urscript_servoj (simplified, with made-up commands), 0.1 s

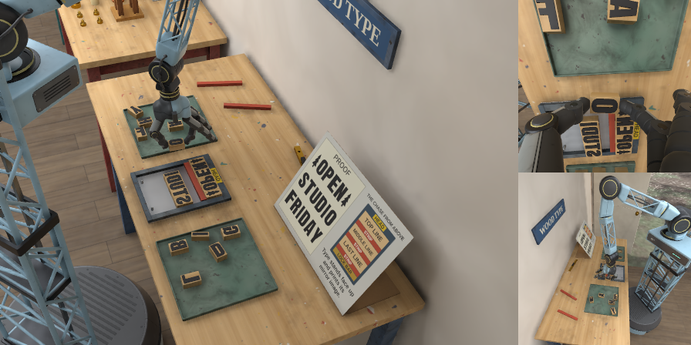R joints 34 65 13 127 51 -19 -35, 455 -172 945, -1 -6 -100, 73 -69 4, 48, tips 0 -37 176, 30 116 164, 0 35 178, -30 116 164. Torso joints 860. Base. Camera -603 -1003 2139, 64 31 -71, 49 -87 5
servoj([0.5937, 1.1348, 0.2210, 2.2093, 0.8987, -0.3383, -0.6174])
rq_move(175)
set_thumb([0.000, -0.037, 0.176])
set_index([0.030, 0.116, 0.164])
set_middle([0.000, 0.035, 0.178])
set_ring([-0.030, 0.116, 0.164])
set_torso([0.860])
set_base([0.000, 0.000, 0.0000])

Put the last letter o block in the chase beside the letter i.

servoj([0.6470, 1.1449, 0.2126, 2.2794, 0.8008, -0.4089, -0.6313])
rq_move(200)
set_thumb([0.000, -0.035, 0.176])
set_middle([0.000, 0.032, 0.178])
set_base([0.000, 0.000, 0.0002])
